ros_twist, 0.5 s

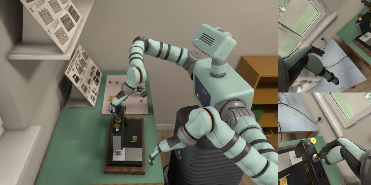R 538 33 273, -1 -1 -100, 96 29 -1, 6, tips 13 30 104, 20 49 106, 5 49 106. L 414 363 343, 0 0 -100, -100 0 0, 81, tips 13 10 103, 18 -89 104, 3 -90 105. Base. Camera 604 809 966, -16 -79 -59, -98 18 3

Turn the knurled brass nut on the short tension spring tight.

right_twist: {linear: {x: 0.000, y: -0.002, z: 0.001}, angular: {x: 0.01, y: 0.00, z: 2.10}}
right_gripper: {position: 0.006}
right_thumb: {thumb_x: 0.000, thumb_y: 0.000, thumb_z: 0.000}
right_index: {index_x: 0.000, index_y: 0.000, index_z: 0.000}
right_middle: {middle_x: 0.000, middle_y: 0.000, middle_z: 0.000}
left_twist: {linear: {x: 0.001, y: 0.001, z: 0.000}, angular: {x: 0.00, y: 0.00, z: 0.00}}
left_gripper: {position: 0.081}
left_thumb: {thumb_x: 0.000, thumb_y: 0.000, thumb_z: 0.000}
left_index: {index_x: 0.000, index_y: 0.000, index_z: 0.000}
left_middle: {middle_x: 0.000, middle_y: 0.000, middle_z: 0.000}
cmd_vel: {linear: {x: 0.000, y: 0.000}, angular: {z: 0.000}}
